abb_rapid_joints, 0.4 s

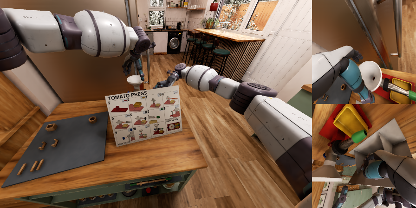R joints 102 33 -81 56 -30 98 -74, 797 -89 228, -29 92 26, -47 10 -88, 0, tips 44 96 117, 40 136 150, 8 50 80. L joints 134 15 -111 75 76 -84 99, 898 18 271, -3 -2 -100, -77 -63 4, 119, tips 21 19 148, 30 -136 150, 5 -136 151. Torso joints 448. Base. Head -10 41. Camera 216 -14 592, 74 -13 -66, -17 -99 0
T_ROB_R: MoveAbsJ [102.2,33.4,-81.1,55.9,-30.1,98.3,-73.6], vmax, fine, tool0;
T_ROB_R: g_MoveTo 0.0;
T_ROB_R: Set_thumb [44.0,95.8,116.7];
T_ROB_R: Set_index [39.7,136.0,150.0];
T_ROB_R: Set_middle [7.5,50.2,80.0];
T_ROB_L: MoveAbsJ [134.4,15.2,-110.8,75.1,76.1,-83.9,99.2], vmax, fine, tool0;
T_ROB_L: g_MoveTo 119.0;
T_ROB_L: Set_thumb [21.2,19.1,148.3];
T_ROB_L: Set_index [29.9,-136.0,150.3];
T_ROB_L: Set_middle [5.5,-136.1,151.2];
Set_torso [447.8];
Set_base [0.0,0.0,0.0];
Set_head [-9.6,40.9];

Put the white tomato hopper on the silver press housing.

T_ROB_R: MoveAbsJ [102.1,33.2,-81.2,55.6,-30.1,98.4,-73.7], vmax, fine, tool0;
T_ROB_R: Set_thumb [43.9,95.8,116.7];
T_ROB_R: Set_index [39.1,135.2,149.9];
T_ROB_R: Set_middle [7.5,50.3,80.0];
T_ROB_L: MoveAbsJ [139.5,19.8,-109.2,84.8,78.5,-88.2,101.9], vmax, fine, tool0;
T_ROB_L: g_MoveTo 118.7;
T_ROB_L: Set_thumb [21.1,19.2,148.2];
T_ROB_L: Set_index [29.9,-135.8,150.4];
T_ROB_L: Set_middle [5.6,-135.8,151.5];
Set_base [0.1,0.0,0.0];
